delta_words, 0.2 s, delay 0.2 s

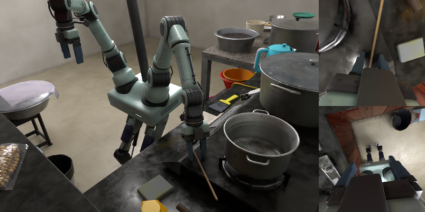R -386 361 1011, 0 100 0, -73 0 68, 94. L 113 651 696, 7 94 -33, -98 0 -20, 40. Camera 669, -2 52 85, 100 4 0

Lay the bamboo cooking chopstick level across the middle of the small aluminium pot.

L down 2
